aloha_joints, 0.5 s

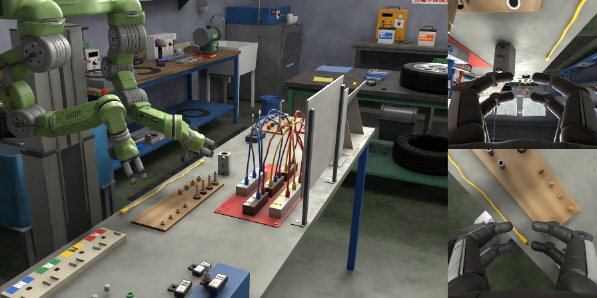R joints -12 -67 75 101 49 -118 93, 330 -108 111, 17 21 -96, 77 -64 -1, 27, tips 18 -21 131, 18 22 131, -18 22 130, -18 -22 130. L joints -27 -42 77 57 4 -143 69, 385 250 108, 4 80 -59, -100 5 0, 27, tips 18 22 131, 18 -22 131, -18 -21 131, -18 22 130. Torso joints 800. Base. Camera 1220 -1235 720, -43 84 -34, 89 45 1
[-0.466, -0.732, 1.350, 1.002, 0.079, -2.495, 1.200, 0.22, 0.018, 0.022, 0.131, 0.018, -0.022, 0.131, -0.018, -0.021, 0.131, -0.018, 0.022, 0.130, -0.203, -1.175, 1.307, 1.756, 0.862, -2.052, 1.625, 0.22, 0.018, -0.021, 0.131, 0.018, 0.022, 0.131, -0.018, 0.022, 0.130, -0.018, -0.022, 0.130, 0.800, 0.000, 0.000, 0.000]

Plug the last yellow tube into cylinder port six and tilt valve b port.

[-0.467, -0.709, 1.344, 0.983, 0.079, -2.497, 1.201, 0.22, 0.018, 0.022, 0.131, 0.018, -0.021, 0.130, -0.018, -0.021, 0.131, -0.018, 0.022, 0.130, -0.187, -1.160, 1.310, 1.737, 0.871, -2.057, 1.614, 0.22, 0.018, -0.021, 0.131, 0.018, 0.021, 0.131, -0.018, 0.021, 0.131, -0.018, -0.022, 0.130, 0.800, -0.097, 0.076, 0.000]
